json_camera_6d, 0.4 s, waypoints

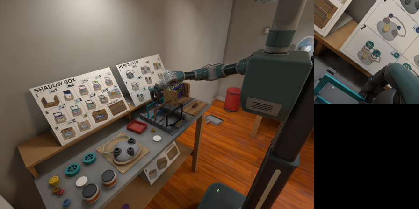R -10 -20 1013, 0 85 53, -75 -35 57, 0, tips 15 38 124, 23 52 125, 6 52 124, -10 40 60, -21 40 54. Base. Camera 1447, -4 -87 -50
{"arm": {"position": [-0.010, -0.020, 1.013], "rotation": [-0.664, 0.395, -0.634, -0.748, -0.346, 0.567], "gripper": 0.000, "thumb": [0.015, 0.038, 0.124], "index": [0.023, 0.052, 0.125], "middle": [0.006, 0.052, 0.124], "ring": [-0.010, 0.040, 0.060], "little": [-0.021, 0.040, 0.054]}, "base": [0.000, 0.000, 0.000]}

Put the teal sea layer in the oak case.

{"arm": {"position": [-0.012, -0.047, 0.997], "rotation": [-0.664, 0.395, -0.634, -0.748, -0.346, 0.567], "gripper": 0.000, "thumb": [0.016, 0.050, 0.120], "index": [0.022, 0.047, 0.123], "middle": [0.006, 0.048, 0.122], "ring": [-0.010, 0.041, 0.057], "little": [-0.021, 0.041, 0.052]}, "base": [0.000, 0.000, 0.000]}
